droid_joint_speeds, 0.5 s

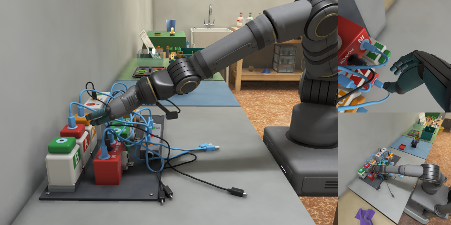R joints -62 37 -51 99 -10 -11 -36, 641 168 160, 76 -48 -44, 52 86 -3, 29, tips 12 19 104, 18 60 105, 3 60 105. Torso joints 521. Base. Camera 476 863 415, 0 -94 -33, -100 -1 0

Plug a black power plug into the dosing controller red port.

[1.03, -0.66, 1.35, 0.35, 0.49, 0.63, -0.37, 0.64, 0.000, 0.000, 0.000, 0.000, 0.000, 0.000, 0.000, 0.000, 0.000, 0.000, 0.000, 0.000, 0.000]
